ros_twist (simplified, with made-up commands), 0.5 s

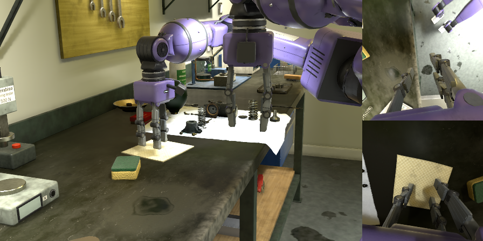R 603 -307 40, 0 0 -100, 78 63 0, 50. L 496 67 177, 0 0 -100, -87 50 0, 50. Camera 842 808 383, -26 -93 -25, -96 28 -3

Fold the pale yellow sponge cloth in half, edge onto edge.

right_twist: {linear: {x: 0.002, y: -0.001, z: -0.020}, angular: {x: 0.00, y: 0.00, z: -0.02}}
right_gripper: {position: 0.050}
left_twist: {linear: {x: 0.000, y: 0.000, z: 0.000}, angular: {x: 0.00, y: 0.00, z: 0.00}}
left_gripper: {position: 0.050}
